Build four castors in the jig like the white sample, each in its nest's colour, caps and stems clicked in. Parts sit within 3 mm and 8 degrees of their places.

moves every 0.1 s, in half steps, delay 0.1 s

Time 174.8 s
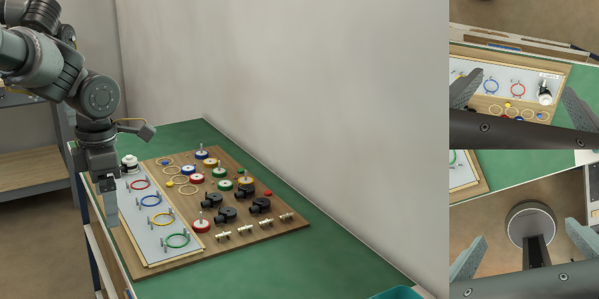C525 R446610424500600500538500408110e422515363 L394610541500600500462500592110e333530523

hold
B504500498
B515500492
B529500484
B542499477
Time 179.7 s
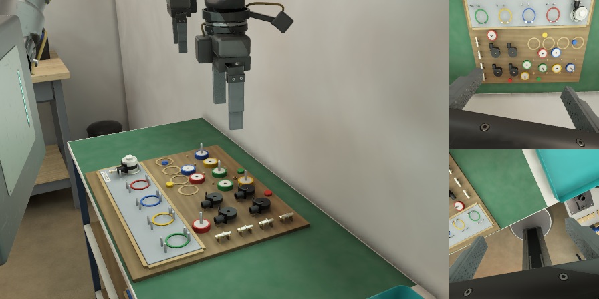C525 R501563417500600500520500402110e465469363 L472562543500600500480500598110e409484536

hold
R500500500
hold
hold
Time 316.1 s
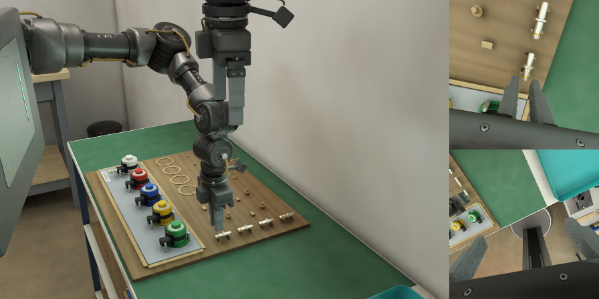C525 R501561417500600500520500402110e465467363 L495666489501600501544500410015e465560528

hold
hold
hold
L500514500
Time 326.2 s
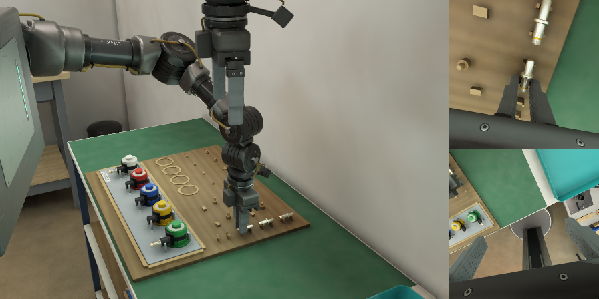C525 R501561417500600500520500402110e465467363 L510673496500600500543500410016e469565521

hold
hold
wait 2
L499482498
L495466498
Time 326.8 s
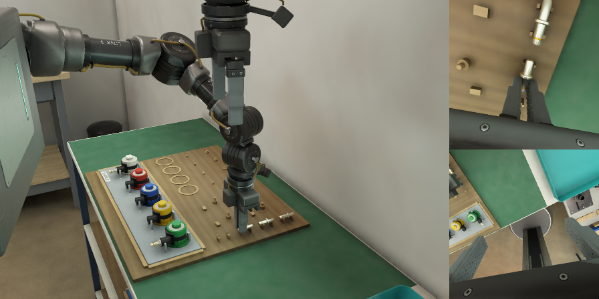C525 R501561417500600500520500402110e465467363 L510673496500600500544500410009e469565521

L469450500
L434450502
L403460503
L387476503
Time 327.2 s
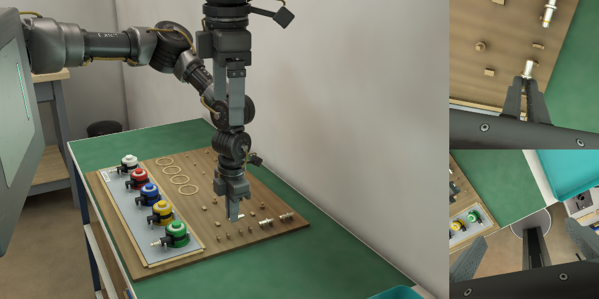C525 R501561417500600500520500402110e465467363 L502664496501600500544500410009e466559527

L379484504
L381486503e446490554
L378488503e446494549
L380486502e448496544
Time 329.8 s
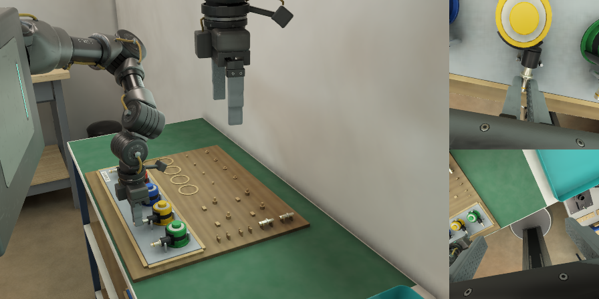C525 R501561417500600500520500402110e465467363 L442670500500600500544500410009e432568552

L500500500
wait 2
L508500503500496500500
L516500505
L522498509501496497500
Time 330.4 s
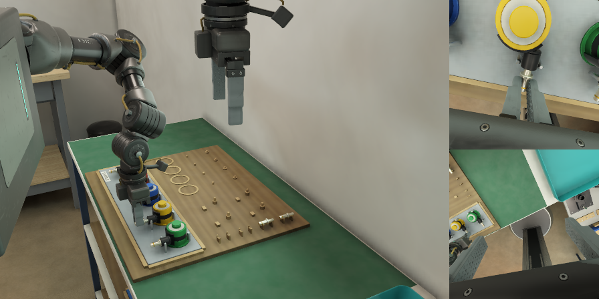C525 R501561417500600500520500402110e465467363 L443670500500600500544500410009e432568552

L526498512504498494500
L529500514504498491500
L534500519506498490500
L534502519506498490500
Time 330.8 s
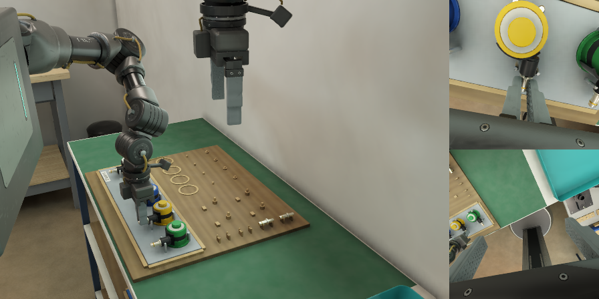C525 R500561417500600500520500402110e465467363 L445669501501600500546500411009e432568553

L531502518
L522504513504500494500
L511504508503502496500
L502504504502504499500
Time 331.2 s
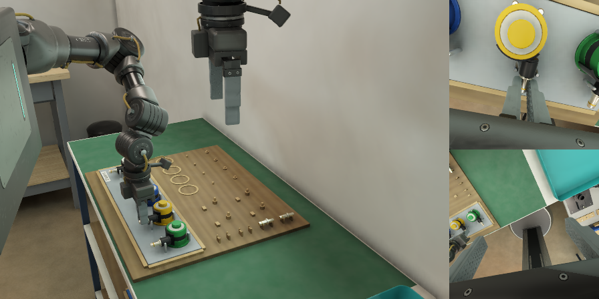C525 R500561417500600500520500402110e465467363 L445669501501600500546500411009e432567553

L493504499501504502500
L493502499
L495502498
hold
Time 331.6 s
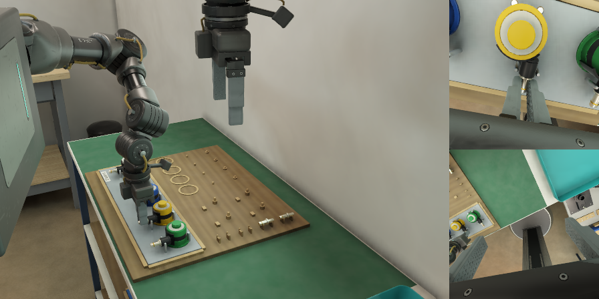C525 R501561417500600500520500402110e465467363 L445670501501600501544500410009e433568552

hold
hold
L500502500498500501511
hold
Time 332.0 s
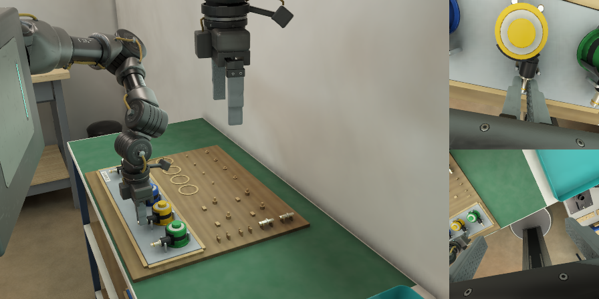C525 R501561417500600500520500402110e465467363 L444670501501600501544500410009e432568552

L500502500
hold
L500496500
L500482500
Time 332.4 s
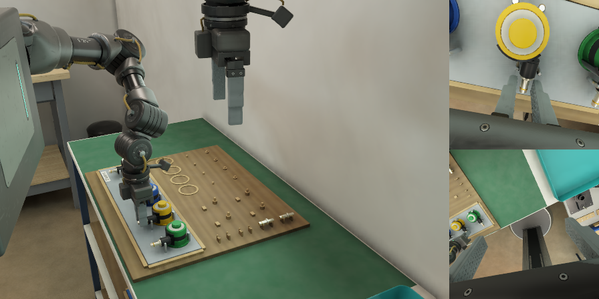C525 R501561417500600500520500402110e465467363 L444670501501600500544500410020e432568553

L502464499500500500496e509474500
L521442496
L546434497
L580456500
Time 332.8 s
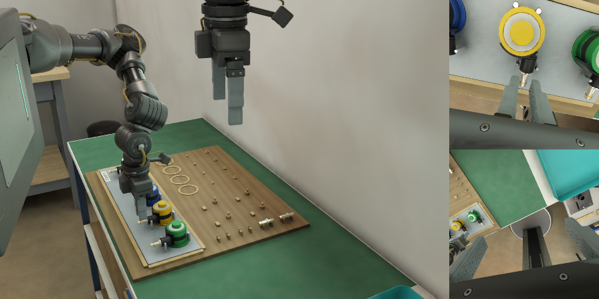C525 R501561417500600500520500402110e465467363 L445664501501600500544500410016e433564553

L606486503
L618508504
L621514505e563492460
L621516505e564496454
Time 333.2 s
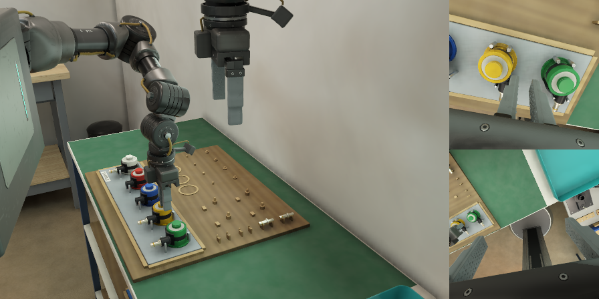C525 R501561417500600500520500402110e465467363 L464659501500600500544500410016e442559549

L622514502500500500500
L617514502
L620514503
L619514505
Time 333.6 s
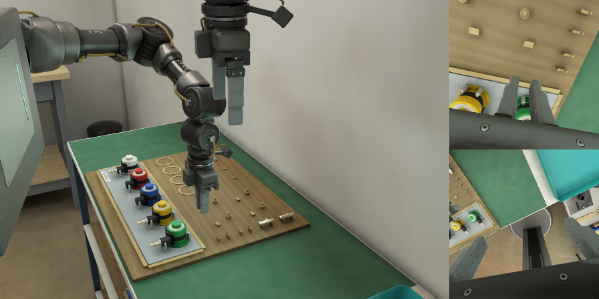C525 R501561417500600500520500402110e465467363 L488662502500600500544500410016e454559540

L621514505
L621514505
L611512503
L589510503
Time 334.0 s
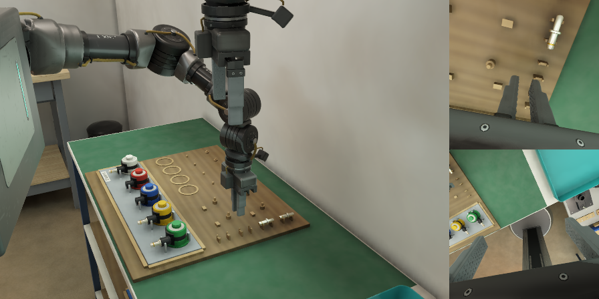C525 R501561417500600500520500402110e465467363 L511665503499600500544500410016e466562526

L559506502
L528504502
hold
hold
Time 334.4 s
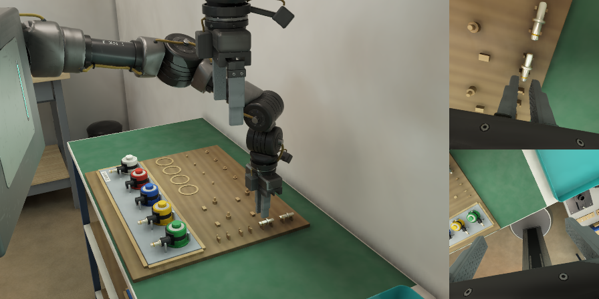C525 R501561417500600500520500402110e465467363 L525666503499600500544500410016e474564514

L499500503
hold
hold
L499514498
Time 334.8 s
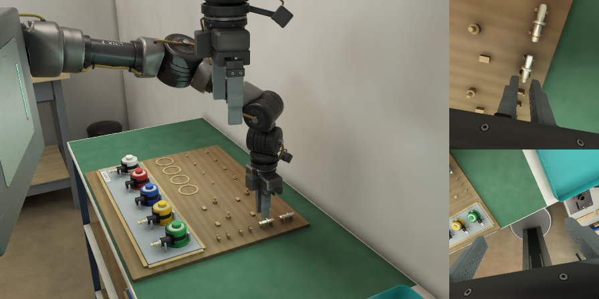C525 R501561417500600500520500402110e465467363 L525666503500600500544500410016e474565514

L499526498
L499534498
L500532500500498500500
L502522499
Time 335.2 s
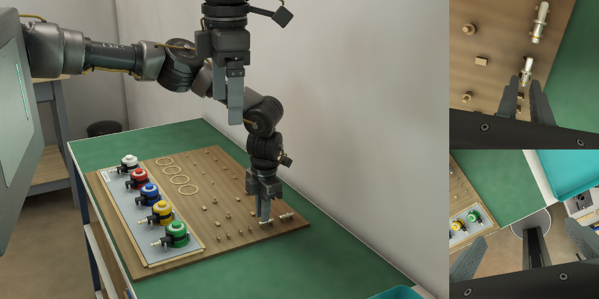C525 R501561417500600500520500402110e465467363 L525670503500600500544500410016e474568512

L500510500
hold
L498500501500500500484
hold
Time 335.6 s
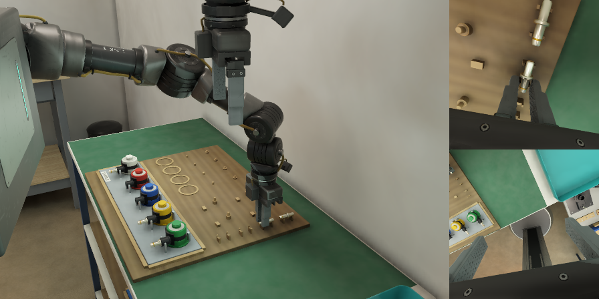C525 R501561417500600500520500402110e465467363 L525673503500600500544500410016e474570511

hold
hold
hold
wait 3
L500484500
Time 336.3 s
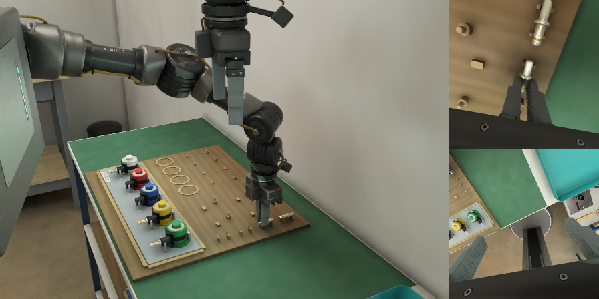C525 R501561417500600500520500402110e465467363 L525673503500600500545500410009e474570511

L497464499
L489436501
L473420504e481434556
L441428512
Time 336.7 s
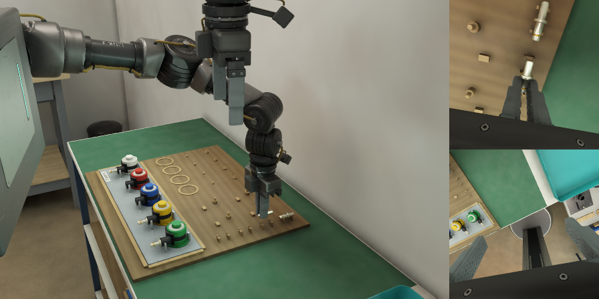C525 R501561417500600500520500402110e465467363 L524665503500600500545500410009e473565515

L411456518
L390482521
L386496523
L384502522
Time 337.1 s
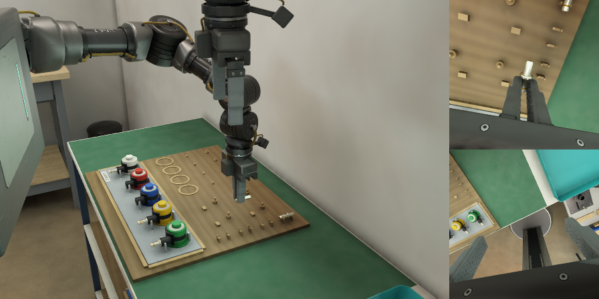C525 R501561417500600500520500402110e465467363 L506657506500600500544500410009e463556531

L385504521
L385504521e424492563
L385502521
L385502521
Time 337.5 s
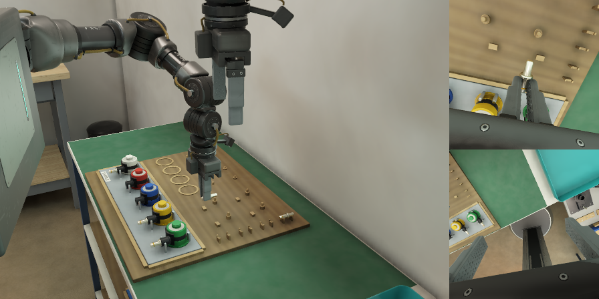C525 R501561417500600500520500402110e465467363 L484658511500600500544500410009e448556545

L385502521
L384502522
L386502523500502500500
L388502522
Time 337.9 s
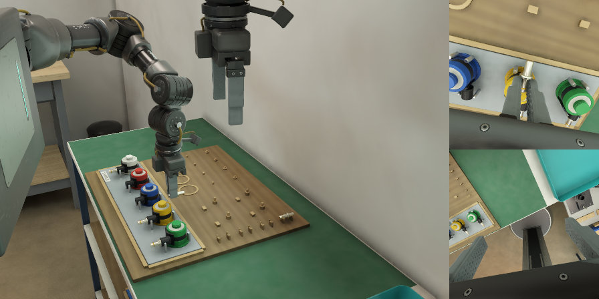C525 R501561417500600500520500402110e465467363 L461658515500600500545500410009e432556555

L385502521
L387502520e401494525
L389504520
L404510519
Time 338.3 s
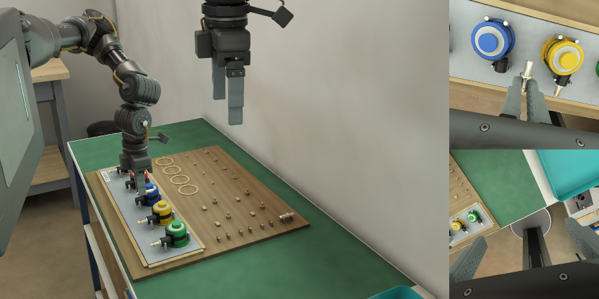C525 R501561417500600500520500402110e465467363 L439658520500600500544500410009e412556562

L423518516
L456534511
L484546508
L502548504
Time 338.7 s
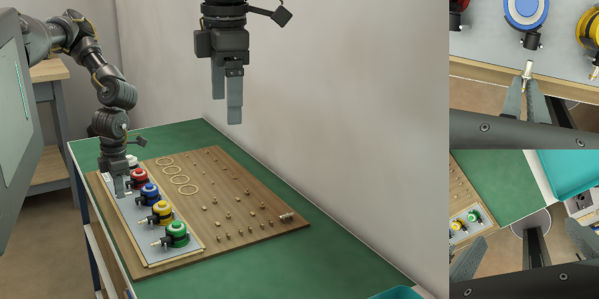C525 R501561417500600500520500402110e465467363 L426663522500600500544500410009e397556564

L505538502
L503522501
L500508500
hold
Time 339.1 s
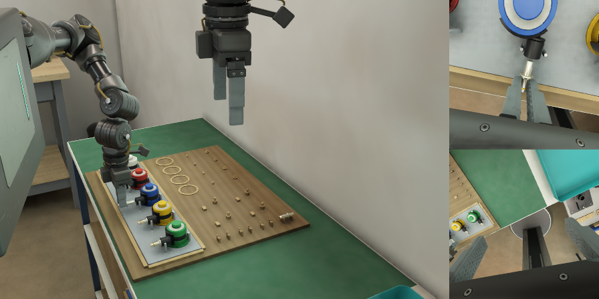C525 R501561417500600500520500402110e465467363 L427670523500600500544500410009e400559563

hold
hold
hold
hold
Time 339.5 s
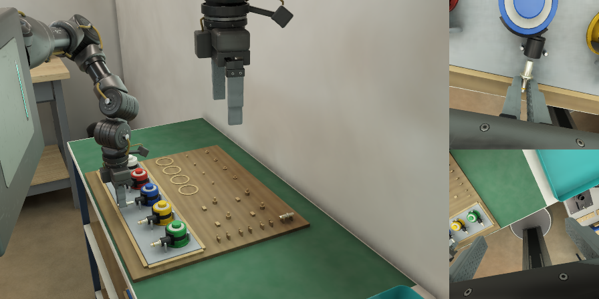C525 R501561417500600500520500402110e465467363 L427670523500600500544500410009e400559563

L502498499
hold
hold
hold
L505500502
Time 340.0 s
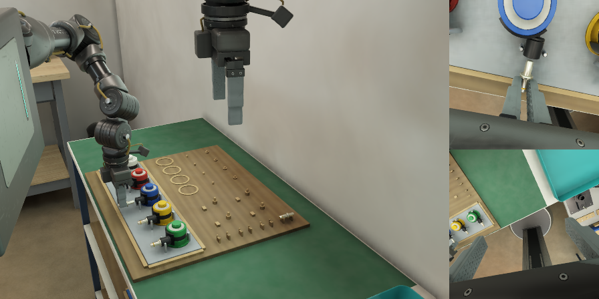C525 R501561417500600500520500402110e465467363 L427670523500600500544500410009e400559563

L512500505
L518500509
L520500508
L514500506
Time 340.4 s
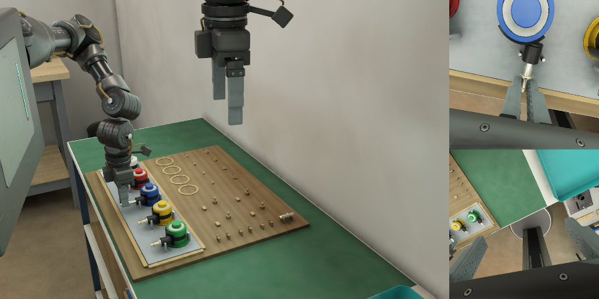C525 R501561417500600500520500402110e465467363 L429670524500600500544500410009e401559563

hold
hold
hold
hold
hold
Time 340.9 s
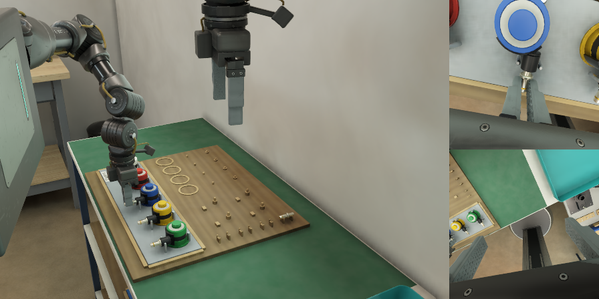C525 R501561417500600500520500402110e465467363 L431670525500600500544500410009e402559563

L497500499
hold
hold
hold
L505498502500498500500
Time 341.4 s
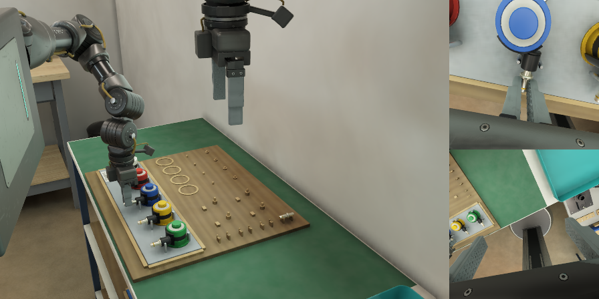C525 R501561417500600500520500402110e465467363 L430670525500600500544500410009e402559563

L514498506500496500500
L525500510501496497500
L529500513503498496500
L527500513505498493500
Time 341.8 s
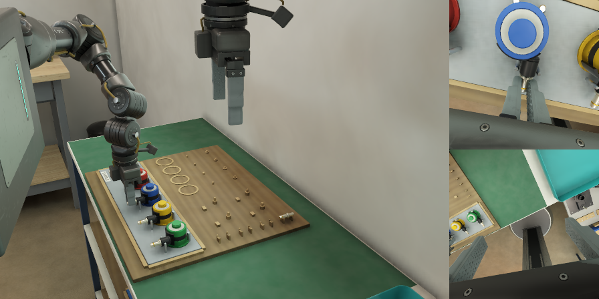C525 R501561417500600500520500402110e465467363 L433670526500600500545500411009e402559563

L533500517506498490500
hold
hold
L521502514504500494500
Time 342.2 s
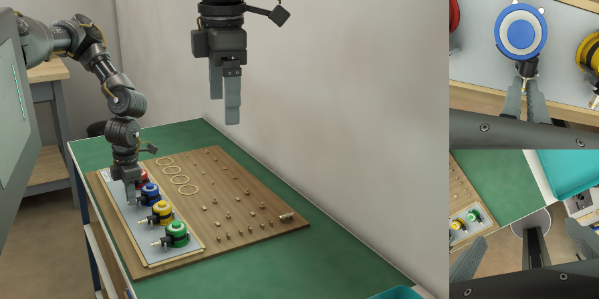C525 R500561417500600500520500402110e465467363 L433669526501600500546500411009e403560563

L511502508503502496500
R506502504 L500502504502502499500
L493502499501504502500
L491502500
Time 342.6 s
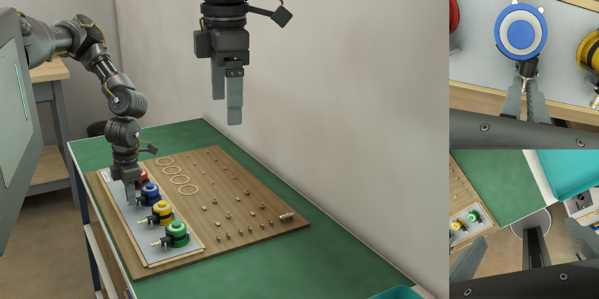C525 R501561417500600500520500402110e465467363 L433670526500600500545500411009e403559563

R500500500
hold
R498500501
L497500499
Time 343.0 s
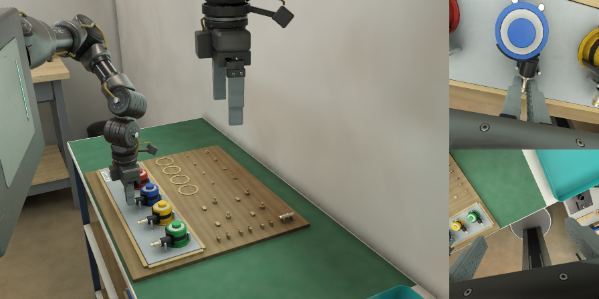C525 R501561417500600500520500402110e465467363 L432670526500600500543500410009e402559563

hold
L500502500
L500502500500498500511
hold
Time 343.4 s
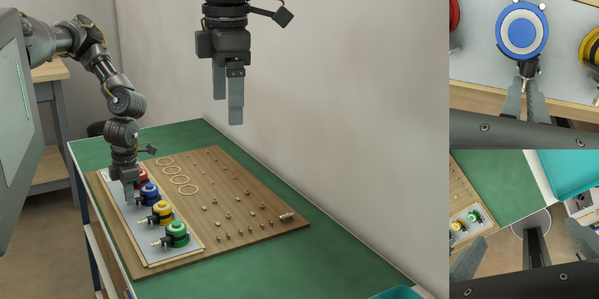C525 R501561417500600500520500402110e465467363 L432670526500600500543500410009e402559563

R499500498
hold
hold
hold
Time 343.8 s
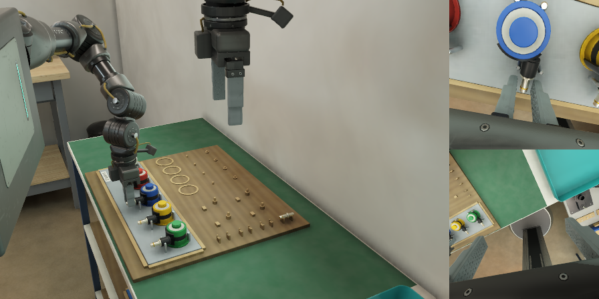C525 R501561417500600500520500402110e465467363 L432670526500600500544500410020e402560563

L501490497
L499472498
L512452496500500500496
L534432492
L566440485501502497500
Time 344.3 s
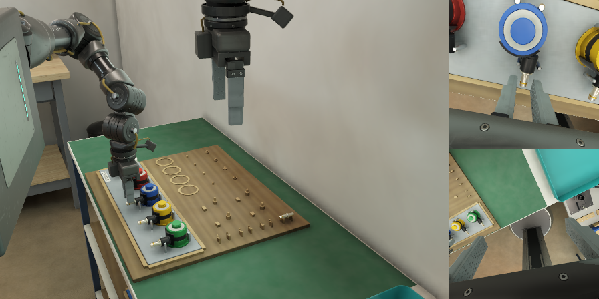C525 R501561417500600500520500402110e465467363 L432665525500600500544500410020e400558563

R502500499 L597468483503500496500
L618498481503500496500
L625510482503500496500
L626512484504500494500
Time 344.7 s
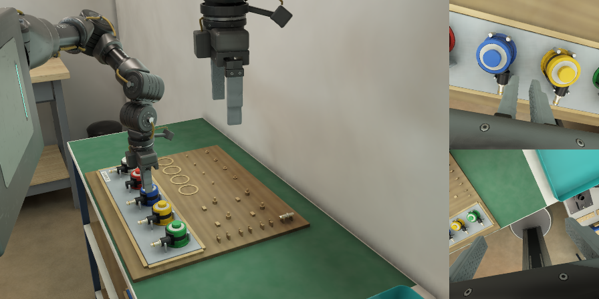C525 R501561417500600500520500402110e465467363 L449658522502600501544500410016e413556561

L623512483504500494500e601508461
L621510482504500494500
L625510482502500495500
L623510483502500495500
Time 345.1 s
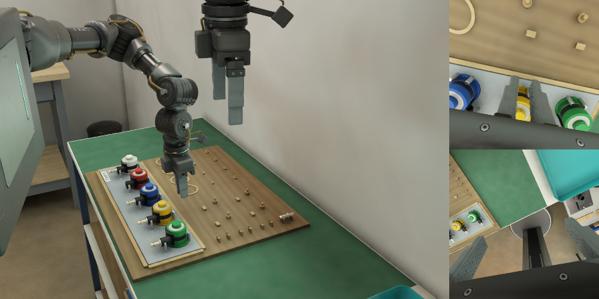C525 R501561417500600500520500402110e465467363 L474660519506600503544500410016e433558554

L625512482504500494500
L623510483504500494500
L623510481504500494500
L623510483504500494500e576508429
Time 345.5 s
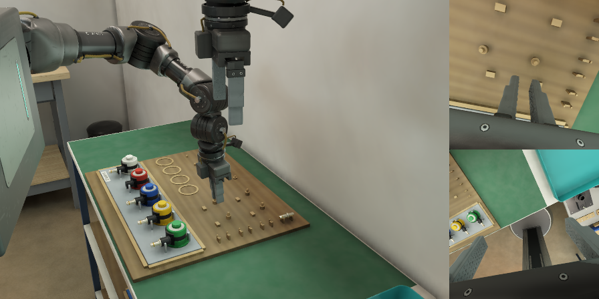C525 R501561417500600500520500402110e465467363 L498663516509599505544500410016e450561543

L623512483504500494500e576510420
L623510483504500494500e573514410
L622510484504500494500e570520398
L605508486504500494500
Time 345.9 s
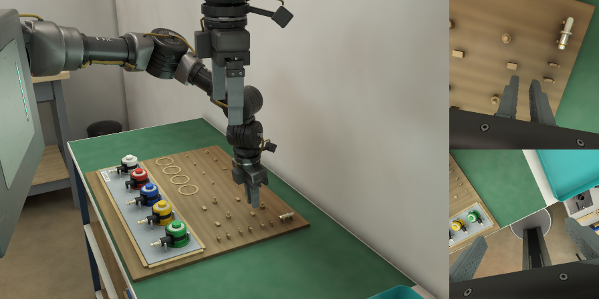C525 R501561417500600500520500402110e465467363 L523665512512599506544500410016e465564527

L575508489
L544504494
L520500499501500497500
hold
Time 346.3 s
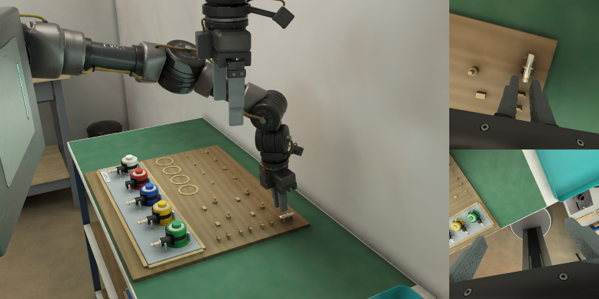C525 R501562417500600500520500402110e465467363 L539666510515599507544500410016e475568510

hold
hold
L500514500
L499528498
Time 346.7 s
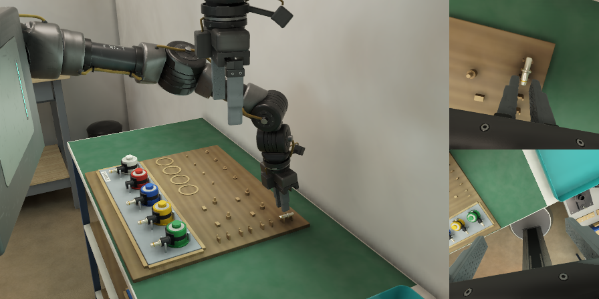C525 R501561417500600500520500402110e465467363 L539666510516598508544500410016e475568510

L497538499
L498534501
L498522501
hold
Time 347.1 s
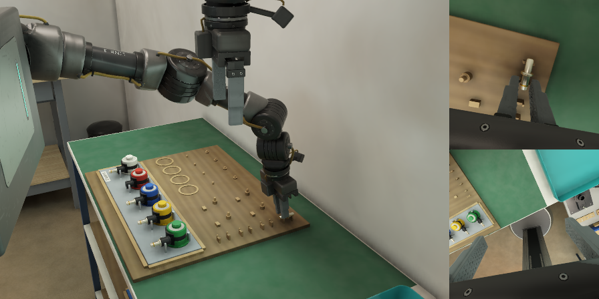C525 R501561417500600500520500402110e465467363 L539672510515599508544500410016e475572507

hold
L500500500500502500484
hold
hold
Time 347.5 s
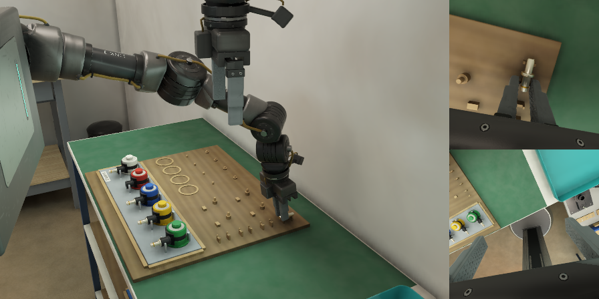C525 R501561417500600500520500402110e465467363 L539673510516598507543500410011e475573506

hold
hold
hold
L500484500
L495468503
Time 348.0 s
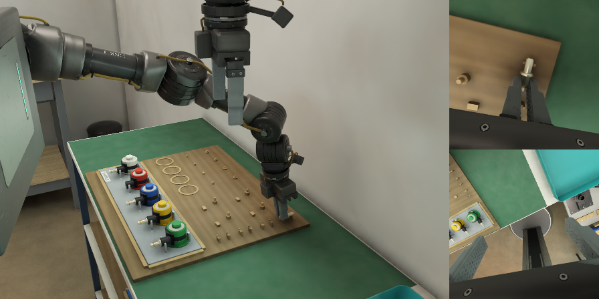C525 R501561417500600500520500402110e465467363 L539673510516598507543500410009e475573506

L462460512
L422466523
L395474532
L383482534
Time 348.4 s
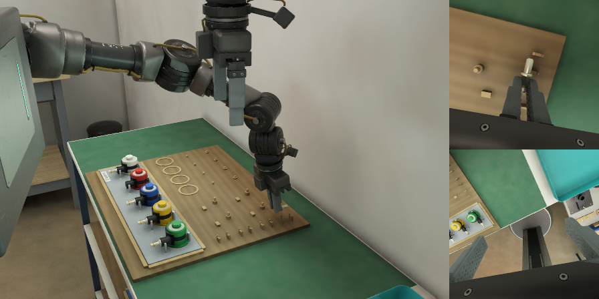C525 R501562417500600500520500402110e465467363 L533667512516598508543500410009e470567519

L381488535
L380488533e419480585
L382488532e416476578
L382488532
